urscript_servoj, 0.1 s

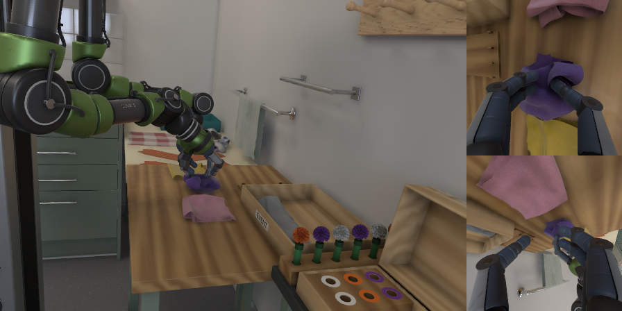R joints -48 -18 107 -40 -54 -74, 377 54 120, 28 52 -81, -87 50 2, 44, tips 0 -31 145, 12 30 146, -12 30 146. L joints 11 -9 93 10 -107 -20, 402 216 44, 34 -30 -89, -93 0 -36, 19, tips 0 19 145, 12 -17 147, -12 -18 146. Torso joints 753. Camera 199 -919 455, 25 93 -28, 97 -23 10
servoj([-0.8423, -0.3186, 1.8698, -0.6997, -0.9470, -1.2993]) # right
rq_move(167) # right
set_thumb([0.000, -0.031, 0.145]) # right
set_index([0.012, 0.030, 0.146]) # right
set_middle([-0.012, 0.030, 0.146]) # right
servoj([0.1987, -0.1541, 1.6297, 0.1674, -1.8627, -0.3410]) # left
rq_move(216) # left
set_thumb([0.000, 0.019, 0.145]) # left
set_index([0.012, -0.017, 0.147]) # left
set_middle([-0.012, -0.018, 0.146]) # left
set_torso([0.753])

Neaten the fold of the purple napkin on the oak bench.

servoj([0.2424, -0.1967, 1.7135, 0.1886, -1.8424, -0.4084]) # left
rq_move(206) # left
set_thumb([0.000, 0.020, 0.145]) # left
set_index([0.012, -0.019, 0.146]) # left
set_middle([-0.012, -0.020, 0.146]) # left
